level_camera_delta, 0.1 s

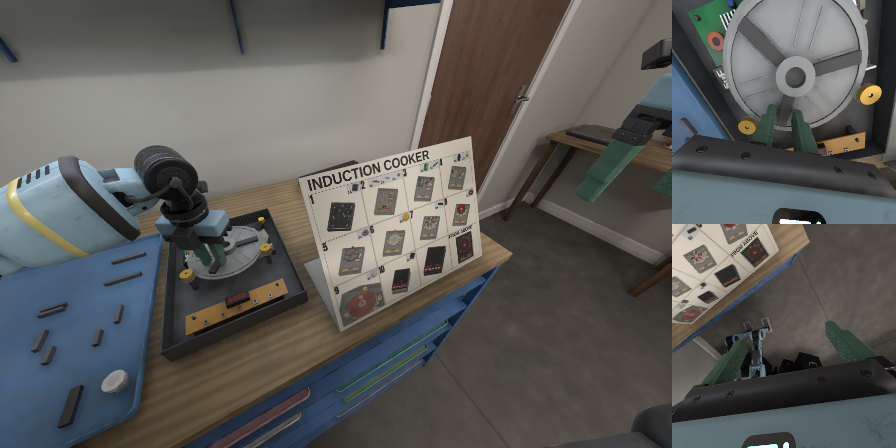R 380 152 250, 0 100 0, 99 0 13, 110. L -266 376 320, 0 100 0, 100 0 -5, 23. Base. Camera 1306, 0 65 76, 100 0 0

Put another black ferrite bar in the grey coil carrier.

R500500500 L489479482500496500500 B500500500
